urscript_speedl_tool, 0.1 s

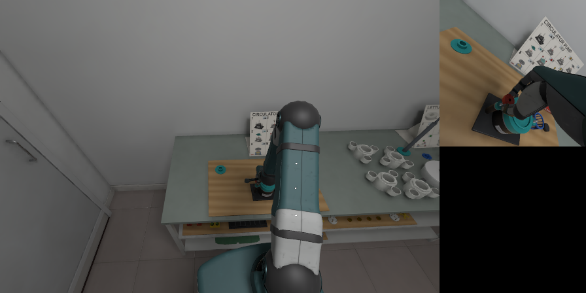R 204 847 541, 0 100 0, 15 0 99, 10, tips 15 29 124, 15 64 126, 7 45 62. Camera 1739, 0 73 68, 100 0 0

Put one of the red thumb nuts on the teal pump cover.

speedl(in_tool([-0.009, 0.007, 0.036, 0.00, 0.00, 0.00]), a=5)
rq_move(255)
set_thumb([0.000, 0.000, 0.000])
set_index([0.000, 0.000, 0.000])
set_middle([0.000, 0.000, 0.000])
